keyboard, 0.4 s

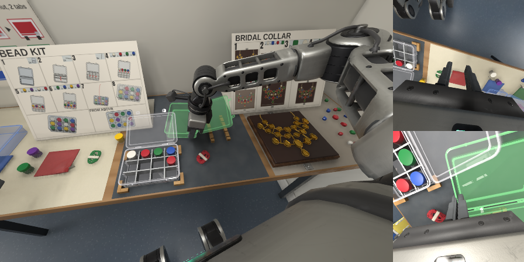R -18 397 336, -19 98 1, 2 -1 100, 2. L -382 257 96, 0 100 0, -98 0 -21, 31. Base. Head -23 49. Camera 429, 0 75 66, 100 0 0

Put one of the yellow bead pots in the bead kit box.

R> a1 f3 x1
